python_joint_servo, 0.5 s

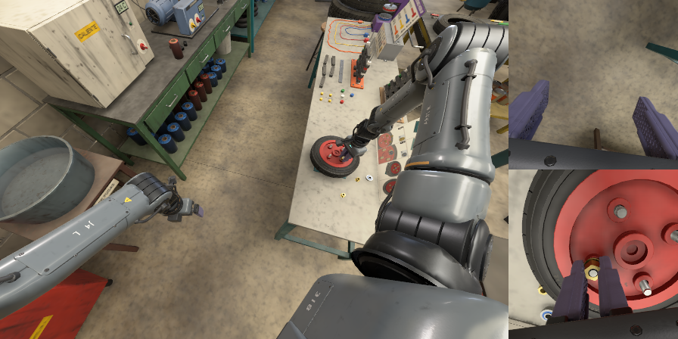R joints -44 120 -46 93 4 18 -128, 195 -688 96, 0 0 -100, 87 -50 0, 16. L joints 103 2 -130 85 -49 17 -50, 501 16 160, 0 -4 -100, -71 -71 3, 94. Torso joints 504. Base. Camera 205 -47 818, 33 -34 -88, -72 -69 0
right.servo_j([-0.774, 2.092, -0.795, 1.623, 0.073, 0.313, -2.240])
right.gripper.move(0.016)
left.servo_j([1.804, 0.038, -2.276, 1.485, -0.853, 0.291, -0.881])
left.gripper.move(0.094)
torso.move(0.504)
base.move(0.000, 0.000, 0.000)

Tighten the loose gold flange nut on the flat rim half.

right.servo_j([-0.663, 2.040, -0.809, 1.622, -0.037, 0.313, -1.895])
right.gripper.move(0.000)
